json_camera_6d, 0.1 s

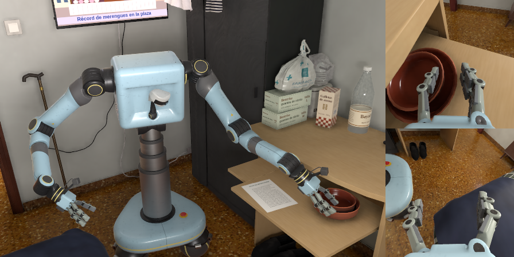R -420 362 1479, 81 57 10, 2 15 -99, 104. L 530 298 1351, 70 71 -10, -57 46 -67, 49. Camera 876, -3 -92 -40
{"right": {"position": [-0.420, 0.362, 1.479], "rotation": [0.583, -0.805, -0.110, 0.019, 0.149, -0.989], "gripper": 0.104}, "left": {"position": [0.530, 0.298, 1.351], "rotation": [0.432, -0.529, -0.731, -0.574, 0.464, -0.675], "gripper": 0.049}}

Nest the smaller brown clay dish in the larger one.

{"right": {"position": [-0.420, 0.363, 1.479], "rotation": [0.583, -0.805, -0.110, 0.019, 0.149, -0.989], "gripper": 0.104}, "left": {"position": [0.524, 0.303, 1.347], "rotation": [0.432, -0.529, -0.730, -0.575, 0.463, -0.675], "gripper": 0.049}}
